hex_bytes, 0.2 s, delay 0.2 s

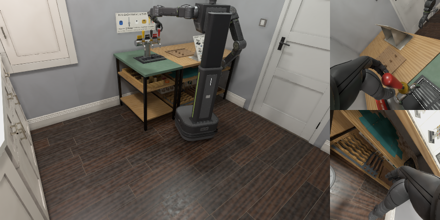R 684 856 2124, 20 98 -2, -41 10 91, 81, tips 13 -10 103, 18 89 104, 3 90 105, -11 90 102, -24 88 86. L -47 436 2340, -1 100 -1, -86 -2 -50, 37, tips 12 -14 105, 20 -64 106, 5 -64 105, -9 -34 54, -18 -32 49. Base. Camera 1515, 3 55 84, 100 -5 0

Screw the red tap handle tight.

80080080080080080000080080080080080080080080080080080080080080080080280180980481439D89F800800800800800800800800800800800800800800800800800800
